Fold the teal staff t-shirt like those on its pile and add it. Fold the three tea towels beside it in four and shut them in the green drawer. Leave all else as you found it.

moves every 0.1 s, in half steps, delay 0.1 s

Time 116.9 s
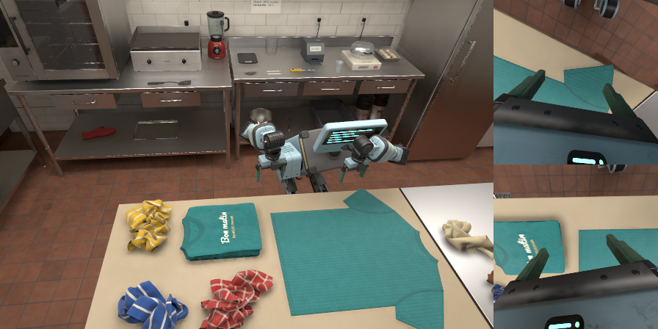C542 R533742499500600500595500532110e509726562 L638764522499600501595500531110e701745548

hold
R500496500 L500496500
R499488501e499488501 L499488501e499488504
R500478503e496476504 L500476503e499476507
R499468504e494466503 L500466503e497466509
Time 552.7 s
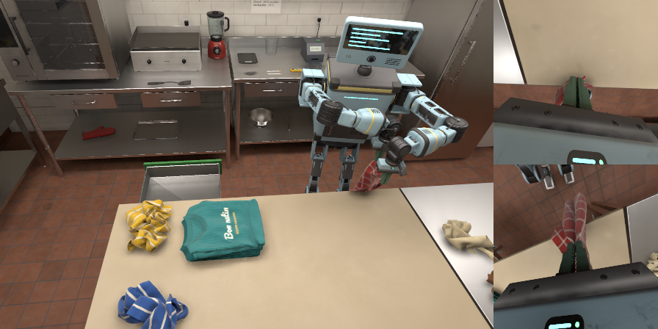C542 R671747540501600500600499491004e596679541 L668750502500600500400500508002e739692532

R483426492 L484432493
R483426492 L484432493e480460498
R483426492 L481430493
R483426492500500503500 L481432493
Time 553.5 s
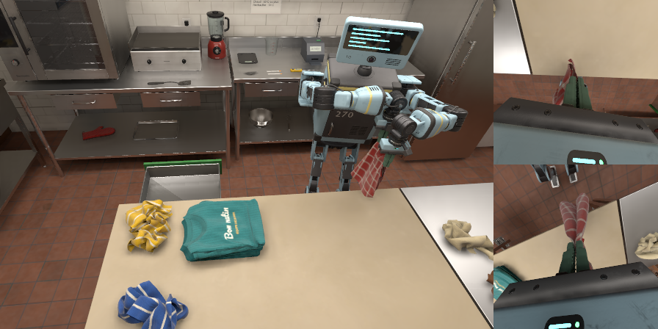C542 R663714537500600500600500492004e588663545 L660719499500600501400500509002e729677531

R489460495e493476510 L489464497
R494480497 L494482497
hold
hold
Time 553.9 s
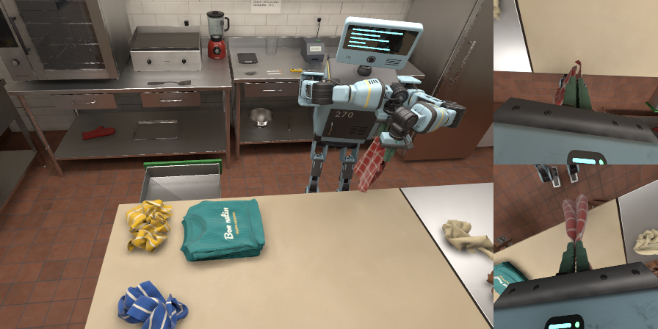C542 R661706536500600500600500492004e586659546 L658713499500600501400500509002e726673531

hold
hold
hold
B501499500
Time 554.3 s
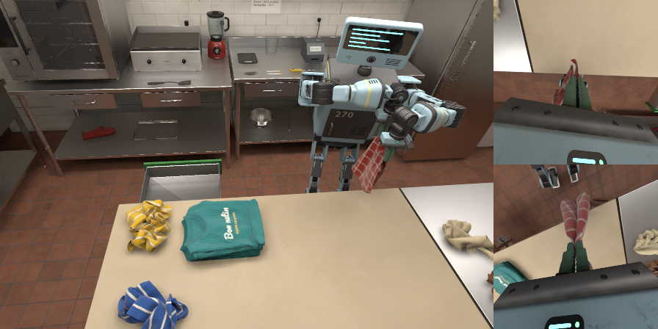C542 R661706536500600500600500492004e586658547 L658713499500600501400500509002e726673531

B504496501
L500500500 B507492503
R497500497 B510488505
B514484506
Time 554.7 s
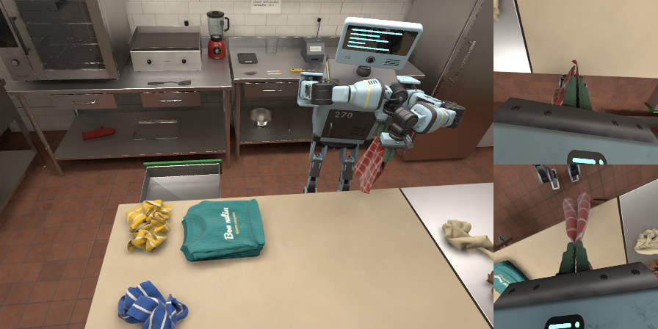C542 R659706534500600500600500492004e585658545 L656712497500600500400500508002e724673530

B517480507
B520477508
B522474509
B524472510
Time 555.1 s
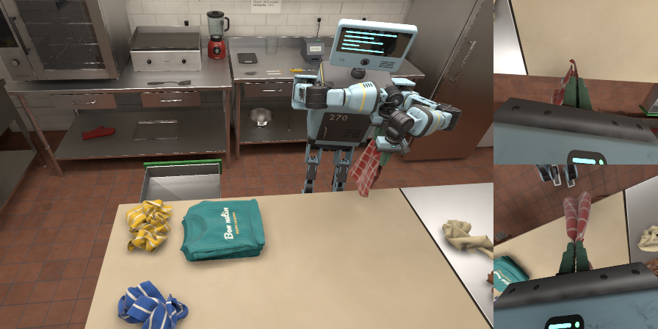C542 R652706527500600500600500495004e577658537 L649712490500600500400500506002e717673525

B527470511
B529467512
B530465512
B531465512
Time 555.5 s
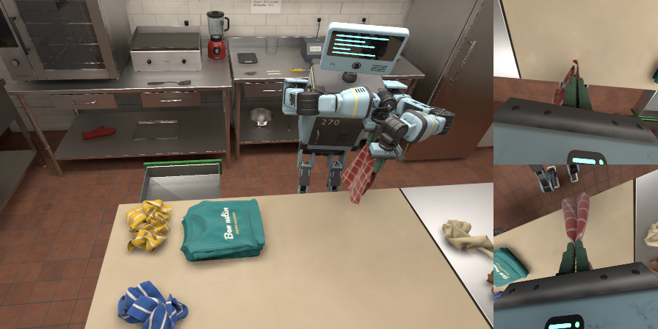C542 R640706516500600500600500498004e566658524 L639712479500600500400500502002e706673517

B532464513
B533463514
B533463513
B533463513
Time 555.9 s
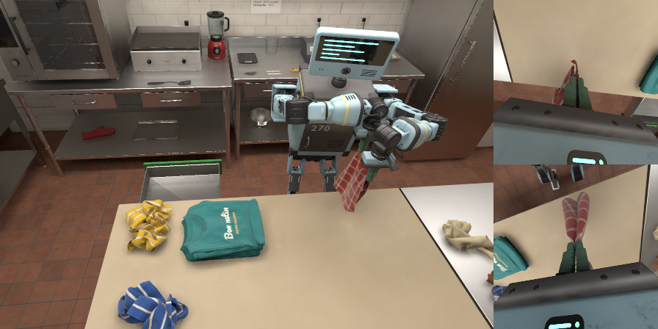C542 R627706503500600500600500502004e553658508 L628712465500600500400500498002e693673506

B532463513
B531464513
B530466512
B528468511
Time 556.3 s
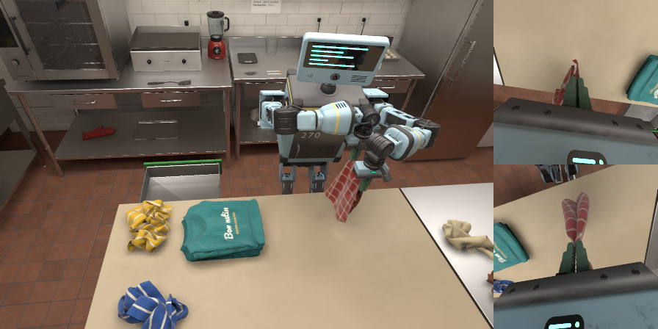C542 R614706489500600500600500506004e540658491 L617713452500600501400500494002e681673495

B526470511
B524473510
B521476509
B518479507
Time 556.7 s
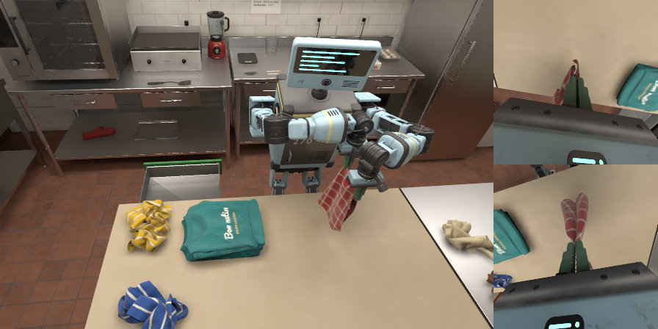C542 R605706478500600500600500509004e531658476 L608713440500600501400500491002e671673485

B516482506
B513486505
B509489504
B506493503
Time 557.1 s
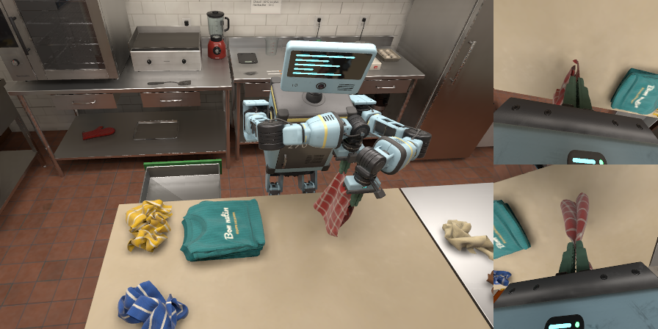C542 R600706471500600500599500511004e525658467 L604713433500600501401500489002e665673479

hold
hold
hold
hold
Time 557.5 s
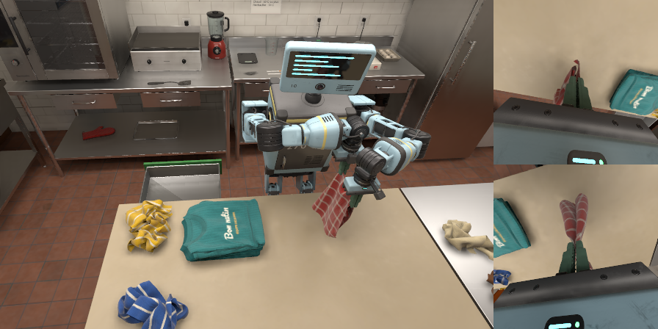C542 R599706470500600500599500511004e524658465 L603713433500600501401500489002e664673478

hold
hold
hold
hold
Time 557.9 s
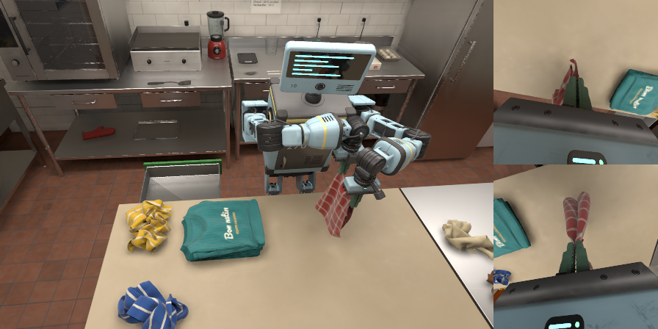C542 R599706470500600500599500511004e524658465 L603713433500600501401500489002e664673478

hold
hold
hold
hold
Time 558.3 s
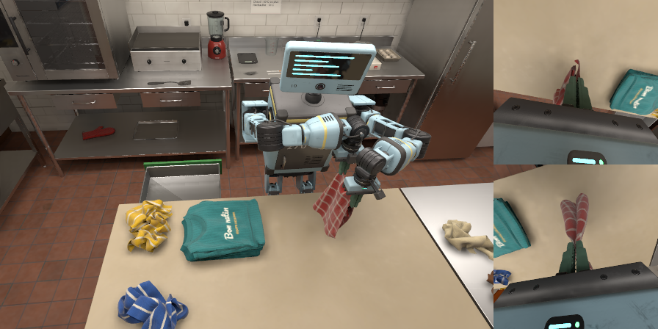C542 R599706470500600500599500511004e524658465 L603713433500600501401500489002e664673478

hold
hold
hold
hold
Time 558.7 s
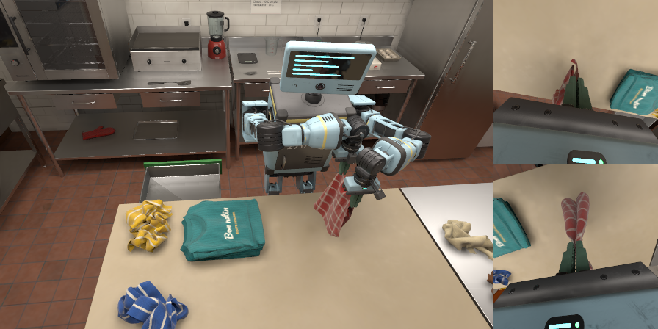C542 R599706470500600500599500511004e524658465 L603713433500600501401500489002e664673478

hold
hold
hold
hold
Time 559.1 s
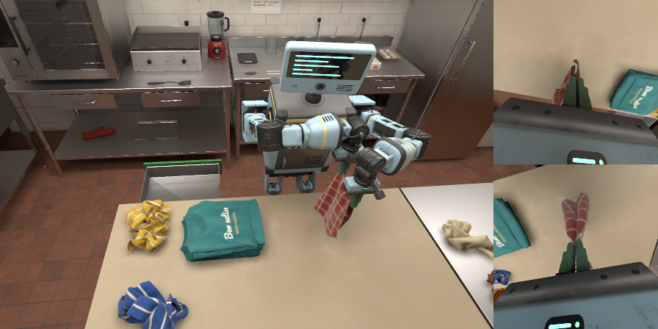C542 R599706470500600500599500511004e524658465 L603713433500600501401500489002e664673478

hold
hold
hold
hold
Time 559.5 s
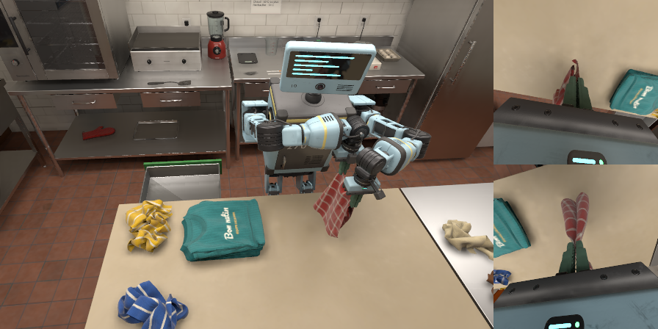C542 R599706470500600500599500511004e524658465 L603713433500600501401500489002e664673478

hold
hold
hold
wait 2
R500504500 L499510501
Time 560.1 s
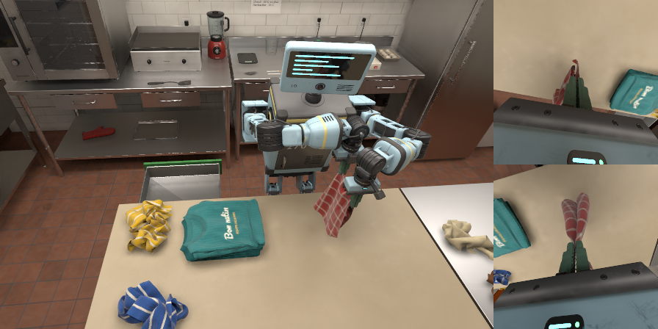C542 R599706470500600500599500511004e524658465 L603713433500600501401500489002e664673478

R499508499 L499524501
R500514497 L499538504
R500518497 L499548504
R499524499 L499554504
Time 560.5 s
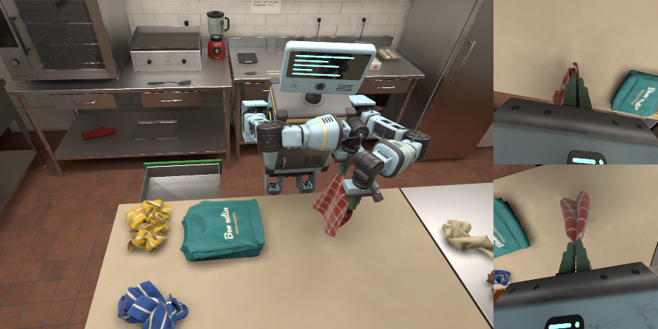C542 R599708470500600500599500511004e524659465 L603717433500600500401500489002e664675478

R499528499500502500500 L499552501
R499532499 L499552501
R500536500 L500552500
R501540499 L500552500
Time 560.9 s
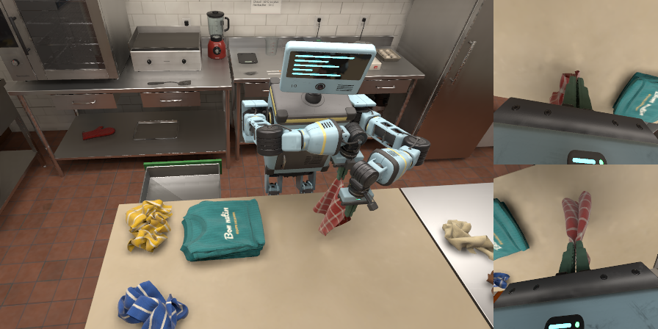C542 R599714469500600500599500510004e523662464 L603729434500600501401500489002e666681477

R501544501 L500552500
R500548503 L500550500
R500550500 L500548500
R500552500e500520494 L500544500
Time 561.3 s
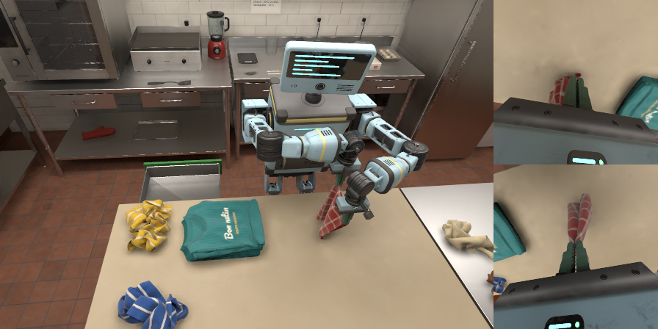C542 R599724470500600500599500510004e524667462 L603741434500600501401500489002e667687477

R501552501e500520494 L500542500
R500550503e501524493 L501540499
R499550501501500499500e501526493 L500540500
R500540500 L499526499497500500500
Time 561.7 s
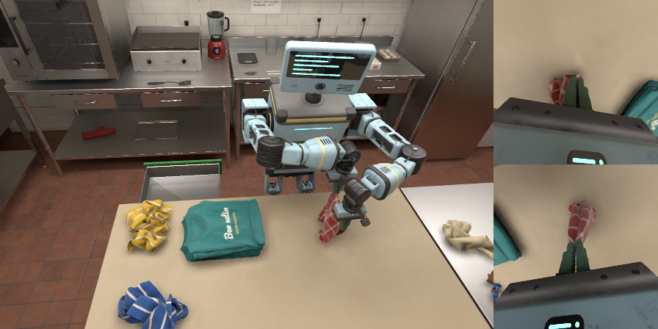C542 R599736470499600500599501510004e524673460 L603751434500600501401500489002e667692476

R500528500 L499518499
R500514503
hold
R500500500 L500500500
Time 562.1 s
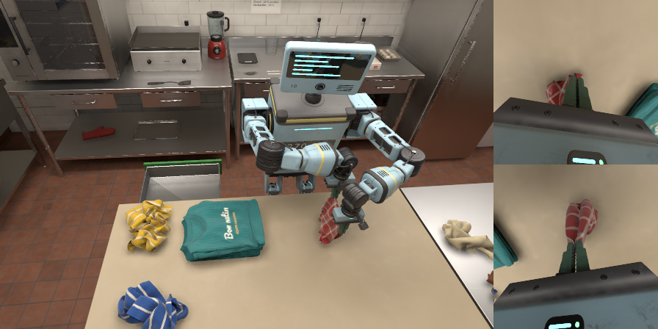C542 R599743470500600501599500510004e524676460 L603755434500600500401500489002e667694476

hold
hold
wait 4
R499500499500500500526
hold
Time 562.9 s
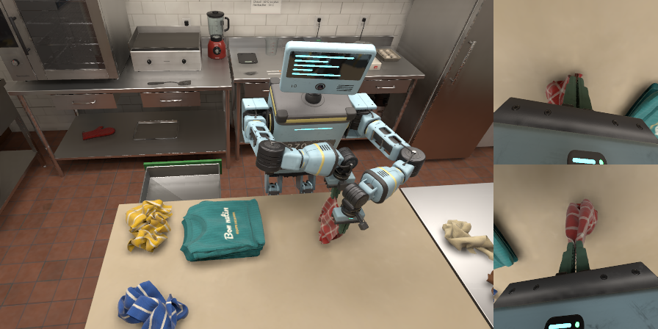C542 R599743470500600500599500510004e524676460 L603755434500600500401500489002e667694476

R500500500
hold
hold
hold
